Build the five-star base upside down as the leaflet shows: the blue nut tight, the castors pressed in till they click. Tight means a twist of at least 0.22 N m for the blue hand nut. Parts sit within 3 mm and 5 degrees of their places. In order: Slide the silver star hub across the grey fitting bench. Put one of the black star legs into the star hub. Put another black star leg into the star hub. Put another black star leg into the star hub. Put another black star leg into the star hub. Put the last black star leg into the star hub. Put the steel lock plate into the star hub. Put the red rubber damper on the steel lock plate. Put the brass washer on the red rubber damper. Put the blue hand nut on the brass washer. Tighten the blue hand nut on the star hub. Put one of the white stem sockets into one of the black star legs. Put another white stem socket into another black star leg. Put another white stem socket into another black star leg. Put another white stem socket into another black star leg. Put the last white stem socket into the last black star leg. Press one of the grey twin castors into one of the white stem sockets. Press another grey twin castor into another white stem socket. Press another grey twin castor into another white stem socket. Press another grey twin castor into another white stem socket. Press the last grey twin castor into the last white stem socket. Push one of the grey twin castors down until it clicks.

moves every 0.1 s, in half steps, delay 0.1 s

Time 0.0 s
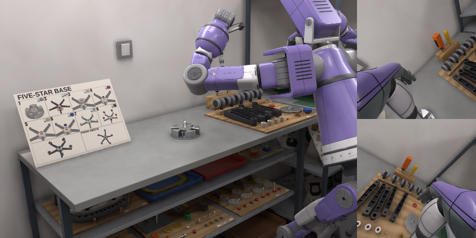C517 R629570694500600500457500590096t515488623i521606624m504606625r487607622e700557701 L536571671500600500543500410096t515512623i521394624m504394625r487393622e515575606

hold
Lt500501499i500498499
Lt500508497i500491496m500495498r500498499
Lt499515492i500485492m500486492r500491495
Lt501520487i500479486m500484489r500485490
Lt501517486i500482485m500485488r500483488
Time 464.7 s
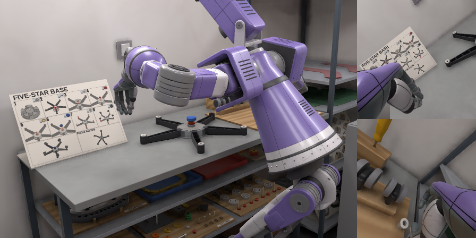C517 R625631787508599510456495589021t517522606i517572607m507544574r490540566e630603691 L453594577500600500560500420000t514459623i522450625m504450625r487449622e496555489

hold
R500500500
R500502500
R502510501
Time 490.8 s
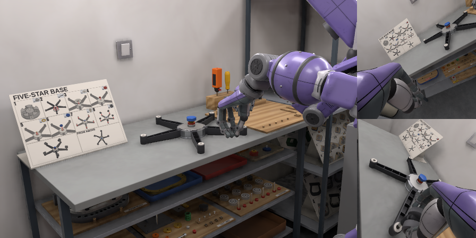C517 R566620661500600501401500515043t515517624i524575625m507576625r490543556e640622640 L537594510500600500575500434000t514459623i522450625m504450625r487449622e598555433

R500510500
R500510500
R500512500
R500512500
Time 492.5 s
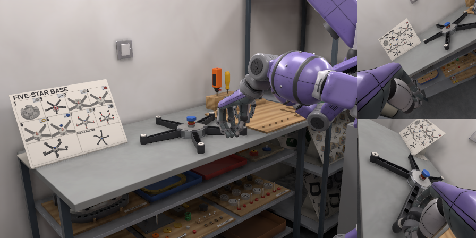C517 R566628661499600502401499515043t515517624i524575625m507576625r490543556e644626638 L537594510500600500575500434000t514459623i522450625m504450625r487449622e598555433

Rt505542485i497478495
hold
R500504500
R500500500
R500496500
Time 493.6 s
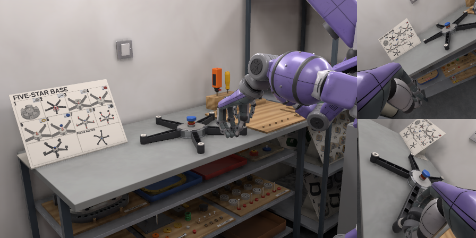C517 R566628661500600502401500515043t515517624i524576626m507576625r490543556e644626638 L537594510500600500575500434000t514459623i522450625m504450625r487449622e598555433

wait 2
R500500500
R500502500
R500502496
R501502494
hold
R499500497
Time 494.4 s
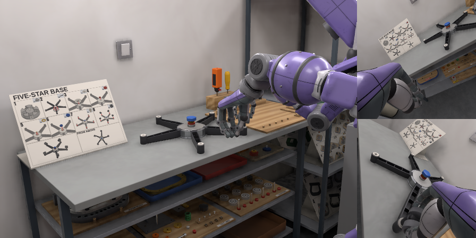C517 R566628661500600502401499515043t515517624i524575626m507576625r490543556e644626638 L537594510500600500575500434000t514459623i522450625m504450625r487449622e598555433

hold
hold
R499500497
R500500496
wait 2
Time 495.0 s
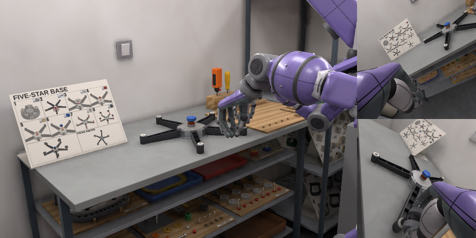C517 R566628660500600502401499516043t516517624i524575626m506576625r490543556e644626638 L537594510500600500575500434000t514459623i522450625m504450625r487449622e598555433

hold
Rt502522495i499488498m500489497
Rt499500500i500499500m500499500
Rt500499500i500501500m500501500
Rt500499500i500502500m500502500
Rt500499500i500502500m500502500
Rt500498500i500502500m500502500
Rt500492500i500507500m500507500r500498504
Rt500494500r500499505
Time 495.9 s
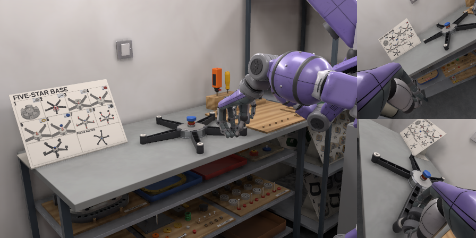C517 R566628660500600502401499515051t515513625i524579626m506579626r490543556e644626637 L537594510500600500575500434000t514459623i522450625m504450625r487449622e598555433

Rt500497500i500503500m500503500r500499505
Rt500501500r500499505
R500494500r500499505
R500480500r500499504
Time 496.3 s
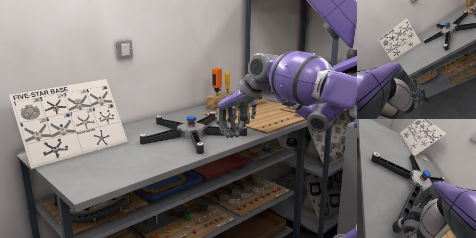C517 R566628660500600502401500515060t515509625i524584626m506584626r490541563e644626637 L537594510500600500575500434000t514459623i522450625m504450625r487449622e598555433

R500462500e478488506
R500446500e467482506
R500440500e463476506
R500440500e464474509
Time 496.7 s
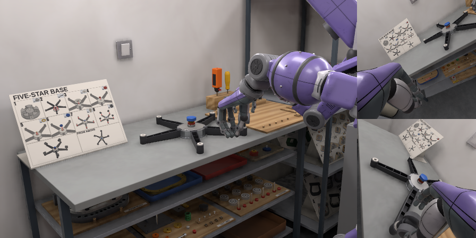C517 R566620660500600502401499515059t515510625i524584626m506584626r490540566e640624639 L537594510500600500575500434000t514459623i522450625m504450625r487449622e598555433

R500450500e469476506
R500462500e476482505
R500476500
hold
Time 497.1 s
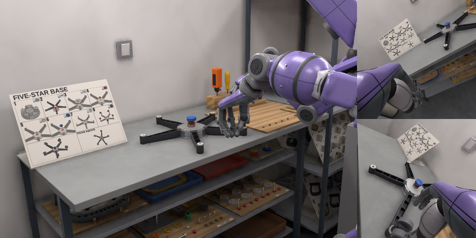C517 R566610660500600502401499516059t515510625i524584626m506584626r490540566e633619640 L537594510500600500575500434000t514459623i522450625m504450625r487449622e598554433

hold
hold
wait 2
R497500501501496503500
R497500501500492504500e514502508
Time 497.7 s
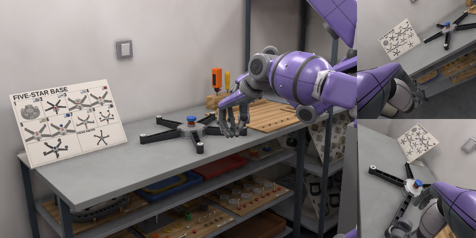C517 R566609660500600502401499515059t515510625i524584626m506584626r490540566e633618640 L537594510500600500575500434000t514459623i522450625m504450625r487449622e598555433

R498502499501490507500e521500513
R498502499501486509500e525502513
R497500497500482511500e529500514
R497498497499480513500e533500519
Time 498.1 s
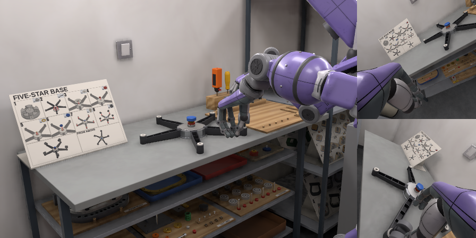C517 R565610660494600502400494506059t515510625i524584626m506584626r490540566e636618642 L537594510500600500575500434000t514459623i522450625m504450625r487449622e598555433

R499498493498480514500e537500520
R500496489497478518500e543498522
R501494487494476519500e549494523
R504492484493474521500e553492525
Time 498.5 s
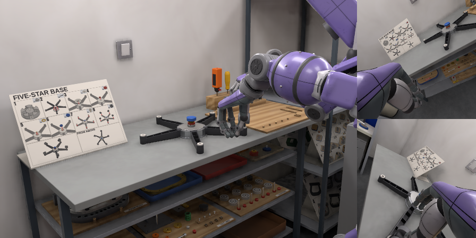C517 R565609658483599499402483491059t515510625i524584626m506584626r490540566e644618646 L537594510500600500575500434000t514459623i522450625m504450625r487449622e598555433

R508486482491474522500e554488525
R510482476486476522500e558486527
R513476475484478523500e561480526
R516470477480478526500e565476526
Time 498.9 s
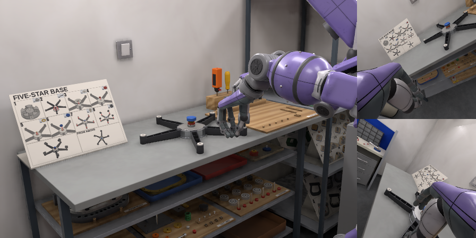C517 R566606653469594487409467476059t515510625i524584626m506584626r490540566e655616652 L537595510500600500575500434000t514459623i522450625m504450625r487449622e598555433

R519462480476482527500e567470526
R521456481471486527500e568466525
R521448485468490525500e567460522
R520442493466496525500e565452521
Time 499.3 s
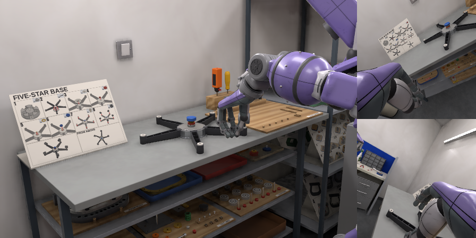C517 R569597648455583468420446473059t515510625i524584626m506584626r490540566e669609658 L537594510500600500575500434000t514459623i522450625m504450625r487449622e598555433

R519436506462502523500e565446521
R514436517461510520500e560442517
R509436530458516517500e555438515
R505440544457522514500e549434512
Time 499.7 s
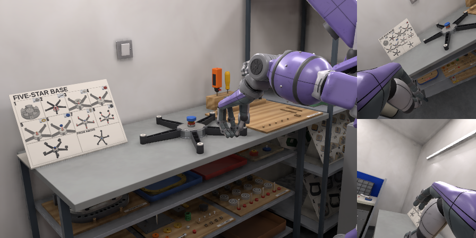C517 R572583649442564450429430493059t515510625i524584626m506584626r490540566e682598662 L537594510500600500575500434000t514459623i522450625m504450625r487449622e598555433

R501446559457530510500e545428511
R495456572458538502500e540424508
R495470583458544495500e537418505
R496486592463548491500e527416503
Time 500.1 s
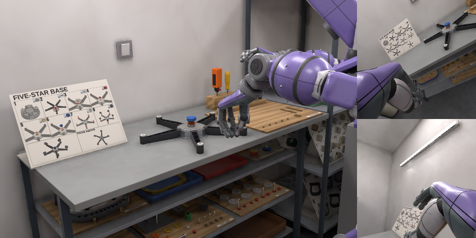C517 R572572662427545449435430530059t515510625i524584626m506584626r490540566e692583664 L537594510500600500575500434000t514459623i522450625m504450625r487449622e598555433

R497500599465552485500e522414500
R503518599467554480500e510418498
R512532601468558473500e509414495
R522548596470558468500e496412494
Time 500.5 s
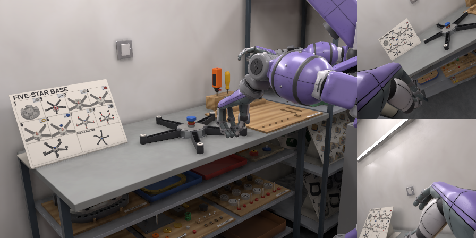C517 R571573683416544467447450568059t515510625i524584626m506584626r490540566e696566664 L537594510500600500575500434000t514459623i522450625m504450625r487449622e598554433

R532558588473556460500e491414492
R544562575477554458500e487424490
R555566565478552454500e481424488
R565566552478550454500e475428487
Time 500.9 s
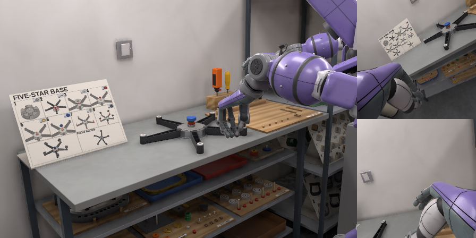C517 R579586702423563490469477592059t515510625i524584626m506584626r490540566e695549663 L537594510500600500575500434000t514459623i522450625m504450625r487449622e598555433

R576564541479550452500e469428485
R583556531478548454500e468434484
R589548525480548455500
R592538518481546457500
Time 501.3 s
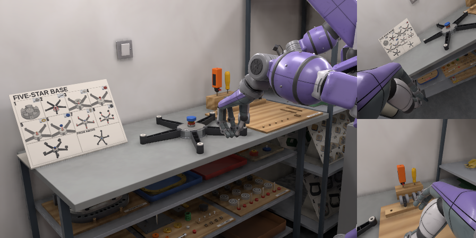C517 R597599711447585502500498600059t515510625i524584626m506584626r490540566e689535660 L537594510500600500575500434000t514459623i522450625m504450625r487449622e598554433

R593526511482546460500e461446479
R593514507483548462500e459448478
R585504499488544467500e461454479
R579498494489540469500e463462480
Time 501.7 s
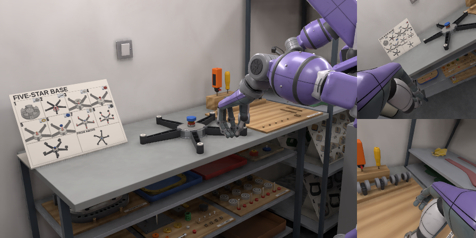C517 R617605713473596505533505594059t515510625i524584626m506584626r490540566e682524656 L537594510500600500575500434000t514459623i522450625m504450625r487449622e598555433

R567494491489536474500e467468481
R555490489492532479500e469474485
R545488486493528482500e473478486
R536490487494522484500e477484488
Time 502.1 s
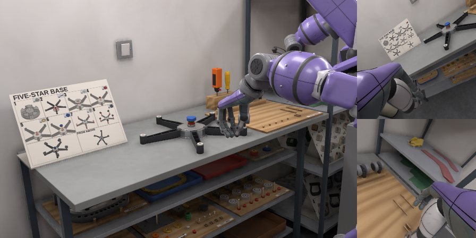C517 R631603711491600503556503583059t515510625i524584626m506584626r490540566e676517652 L537594510500600500575500434000t514459623i522450625m504450625r487449622e598554433

R528492490495518487500e482488490
R520494493497512492500e488490493
R510496496498508495500
R503498497
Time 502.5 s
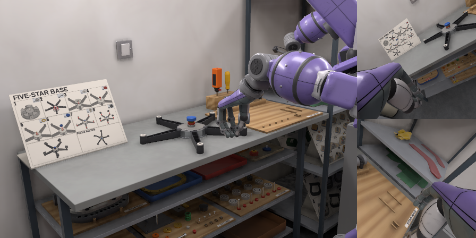C517 R637602709499600500566500576059t515510625i524584626m506584626r490540566e672514650 L537594510500600500575500434000t514459623i522450625m504450625r487449622e598555433

hold
hold
R500492500e511502500
R500484500e517502501
R500482500e519504502
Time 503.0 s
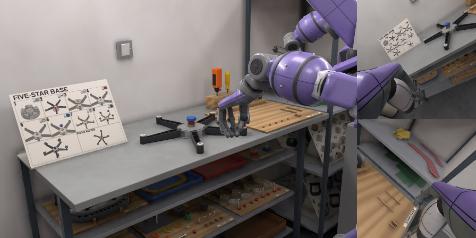C517 R637601708500600500566500575059t515510625i524584626m506584626r490540566e672514650 L537594510500600500575500434000t514459623i522450625m504450625r487449622e598555433

R502484501e516504503
Re511504500
hold
R498500499
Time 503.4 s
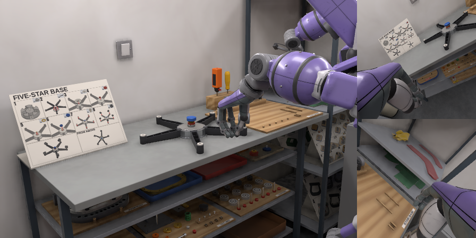C517 R637598709500600500566500575059t515510625i524584626m506584626r490540566e675515650 L537594510500600500575500434000t514459623i522450625m504450625r487449622e598555433

hold
B501499501
B506497505
B515493513
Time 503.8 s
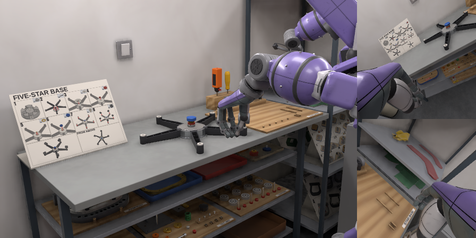C517 R637598708500600500566500575059t515510625i524584626m506584626r490540566e675515650 L537594510500600500575500434000t514459623i522450625m504450625r487449622e598555433

B526488523
R496504505 B537483533
B547478541
B553476547
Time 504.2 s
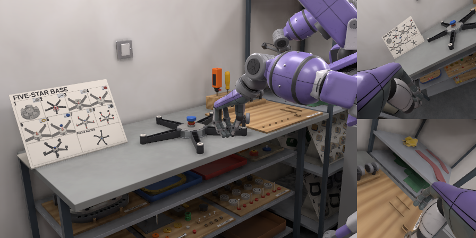C517 R621597715500600500561500579059t515510625i524584626m506584626r490540566e662515659 L533594510499600500579500439000t514459623i522450625m504450625r487449622e599555438

B558474551
B561473554
B562473554
B561474553
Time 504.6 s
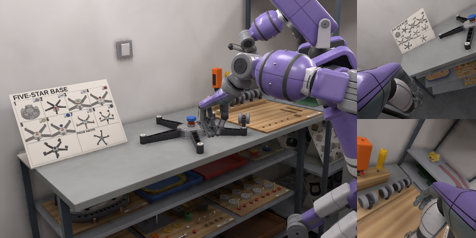C517 R579598728500600500549500587059t515510625i524584626m506584626r490540566e628515678 L522594512500600500587500451000t514459623i522450625m504450625r487449622e597555450

B556476549
B549478544
B541481537
B532485529
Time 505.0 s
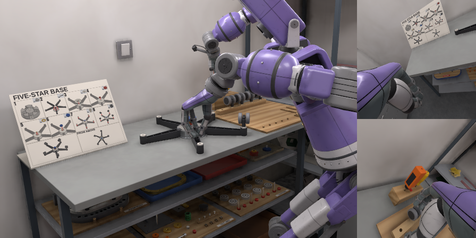C517 R536598734501600500536500593059t515510625i524584626m506584626r490540566e592515691 L510595513500600500593500464000t514459623i522450625m504450625r487449622e594555461

B521490519
B510495509
hold
hold
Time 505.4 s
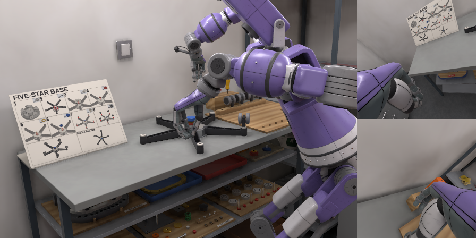C517 R517598734501600500530500595059t515510625i524584626m506584626r490540566e575515696 L505595512500600500595500470000t514459623i522450625m504450625r487449622e593555466

hold
hold
hold
hold
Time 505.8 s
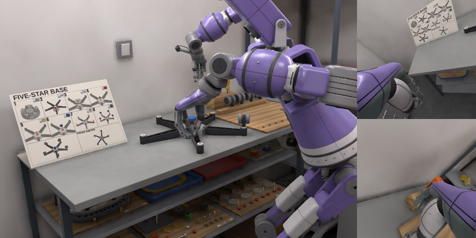C517 R518598734500600500531500595059t515510625i524584626m506584626r490540566e576515695 L506594512500600500595500469000t514459623i522450625m504450625r487449622e593555466

hold
R504486502e514504508
R510474507500502500500e530510517
R530468517500506500500e548520525
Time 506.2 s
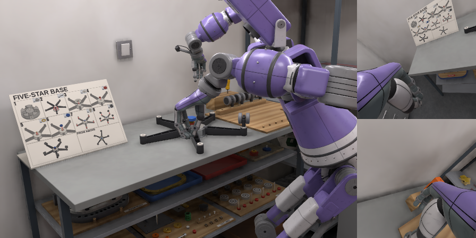C517 R518597734500600500531500595059t515510625i524584626m506584626r490540566e577515696 L506594512500600500595500469000t514459623i522450625m504450625r487449622e593555466

R549474527501510498500e555518523
R568486540499512497500e557510514
R582494548499516497500e557502505
R595500553499518497500e559500499
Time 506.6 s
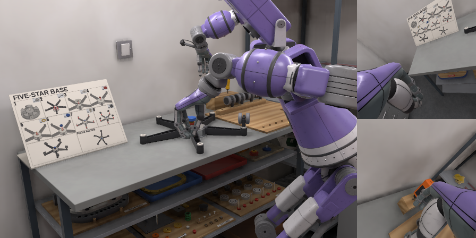C517 R527591740501600500536500593059t515510625i524584626m506584626r490540566e588518700 L506594512500600500595500469000t514459623i522450625m504450625r487449622e593555466

R597500554501518498500e556498496
R598500557501518498500e551498493
R596500556499518497500
R598500557499518497500
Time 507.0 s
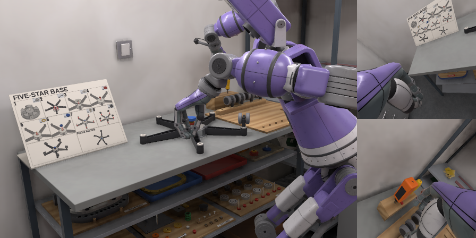C517 R547592751501600499548500588059t515510625i524584626m506584626r490540566e600518700 L506594512500600500595500469000t514459623i522450625m504450625r487449622e593555466

R597500554499518497500
R598500555499518497500
R598500557499518497500
R594500555502518496500
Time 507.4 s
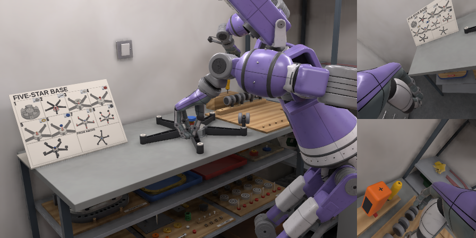C517 R568592763502600497559501581059t515510625i524584626m506584626r490540566e608519699 L506594512500600500595500469000t514459623i522450625m504450625r487449622e593555466

R596500556502518496500
R595506553499518497500
R593514553499518497500
R591532552501518498500
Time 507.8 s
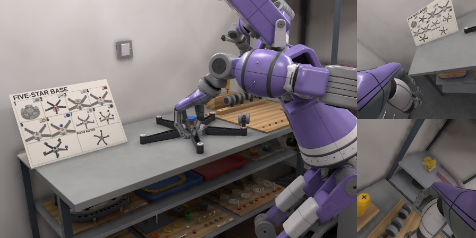C517 R588592774503600496569501572059t515510625i524584626m506584626r490540566e613522700 L506594512500600500595500469000t514459623i522450625m504450625r487449622e593555466

R582552548501516498500
R562570537501512498500
R541578526501508498500
R522574514
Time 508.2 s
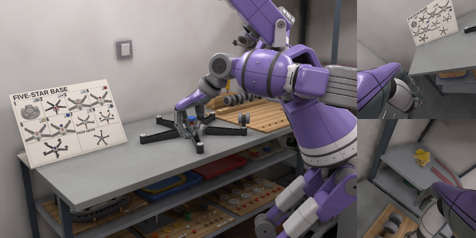C517 R605602784504600495577501564059t515510625i524584626m506584626r490540566e614530704 L506594512500600500595500469000t514459623i522450625m504450625r487449622e593555466

R512566507500502500500
R506548502
R502534501
R500516500
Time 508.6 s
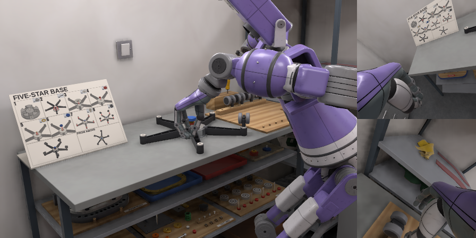C517 R608615786503600495578501563059t515510625i524584626m506584626r490540566e613537708 L506594512500600500595500469000t514459623i522450625m504450625r487449622e593555466

hold
R500500500
hold
R500502500
R497512503
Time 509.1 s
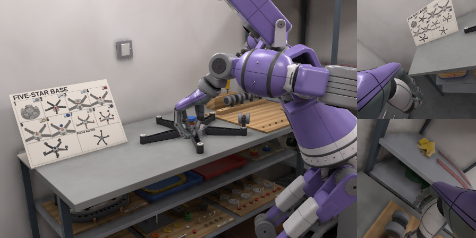C517 R608617786504600495578500563059t515510625i524584626m506584626r490540566e613538709 L506594512500600500595500469000t514459623i522450625m504450625r487449622e593555466

R493522506
R493532506
R497540503501502498500
R497540501
